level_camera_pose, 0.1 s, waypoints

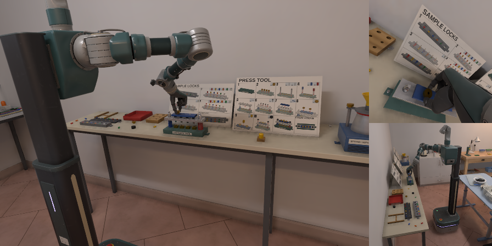R -62 327 1228, -1 100 0, 58 0 82, 9, tips 15 29 124, 16 62 125, 7 43 71, -10 40 63, -21 40 57. Base. Camera 457, -2 31 95, 100 8 0
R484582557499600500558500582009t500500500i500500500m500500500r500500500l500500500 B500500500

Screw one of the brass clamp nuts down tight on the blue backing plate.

R484582557500600500588500547000t502515496i502486495m500500498r500500498l501501498
